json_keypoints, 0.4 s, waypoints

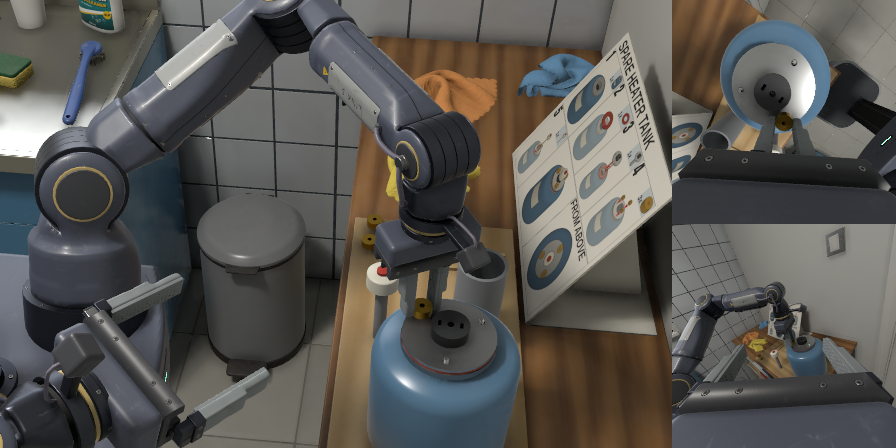R 300 -138 1173, 63 77 -14, 74 -64 -21, 110. L 490 111 980, 0 0 -100, -89 -45 0, 24. Base. Camera 448 -663 1773, -6 75 -66, 100 10 2
{"right": {"points": [224.2, -229.6, 1189.8, 251.6, -95.9, 1186.9, 347.4, -179.4, 1159.3]}, "left": {"points": [489.5, 111.3, 1100.4, 470.1, 101.2, 980.4, 509.4, 121.1, 980.5]}, "base": [0.0, 0.0, 0.000]}

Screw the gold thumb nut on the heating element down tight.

{"right": {"points": [224.2, -229.6, 1189.9, 251.6, -95.9, 1187.0, 347.4, -179.4, 1159.6]}, "left": {"points": [491.0, 112.5, 1099.7, 471.4, 110.9, 979.7, 510.7, 113.3, 979.7]}, "base": [-0.1, 0.0, 0.000]}
